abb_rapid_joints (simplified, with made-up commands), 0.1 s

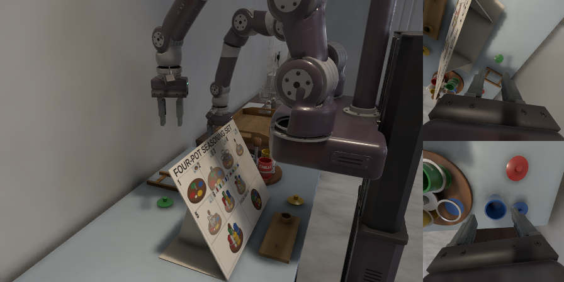R joints 14 52 23 87 0 18 69, 449 -287 100, -2 0 -100, 99 12 -2, 76. L joints -10 13 30 96 0 41 -58, 430 121 309, 0 0 -100, 93 37 0, 38. Torso joints 844. Base. Camera -21 843 582, 38 -85 -37, -91 -41 1
T_ROB_R: MoveAbsJ [14.2,51.9,23.2,87.3,-0.3,18.4,69.4], v10, fine, tool0;
T_ROB_R: g_MoveTo 75.7;
T_ROB_L: MoveAbsJ [-10.3,13.0,29.8,95.9,0.3,41.3,-57.9], v10, fine, tool0;
T_ROB_L: g_MoveTo 37.8;
Set_torso [843.7];
Set_base [0.0,0.0,0.0];

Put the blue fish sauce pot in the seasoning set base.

T_ROB_R: MoveAbsJ [14.0,52.6,23.3,86.6,0.8,17.4,68.1], v80, fine, tool0;
Set_base [-0.2,0.0,0.0];
